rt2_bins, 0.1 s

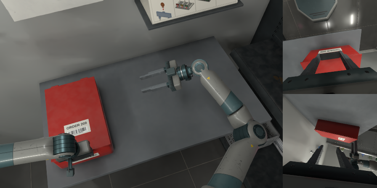R 675 -262 253, 23 92 -32, -97 20 -13, 56. L 485 93 121, 20 0 -98, 1 100 0, 80. Base. Camera 64 -109 1126, 54 -12 -83, -30 -95 -6

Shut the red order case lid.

0 128 128 128 128 128 128 143 133 128 128 128 128 128 106 128 128 128
